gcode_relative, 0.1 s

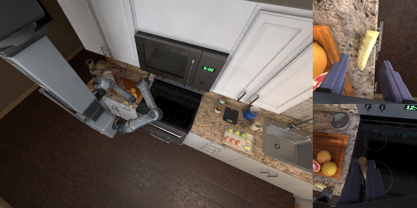R 551 -227 486, 58 21 -79, 34 -94 0, 11. L 421 11 97, 11 41 -91, -98 20 -3, 52. Base. Camera -171 -707 1525, 44 25 -86, 44 -90 -3

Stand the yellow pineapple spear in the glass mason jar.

T1 G91 G1 X0.0 Y0.0 Z0.0 A0.0 B0.0 C0.0 S0.0
T2 G91 G1 X-1.2 Y-1.2 Z-9.2 A-0.1 B0.2 C-0.5 S52.1
